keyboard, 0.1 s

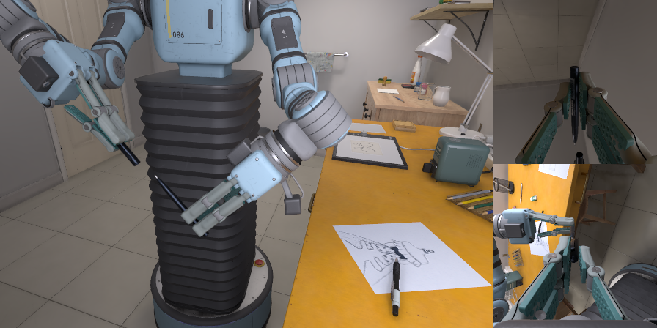R -198 139 420, 65 72 -23, -74 68 2, 9. L -66 255 385, -73 68 1, -17 -16 -97, 9. Camera 1130, 1 39 92, 100 -2 0

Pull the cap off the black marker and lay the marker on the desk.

R> f1 x9 L> d18 f2 w10 x9
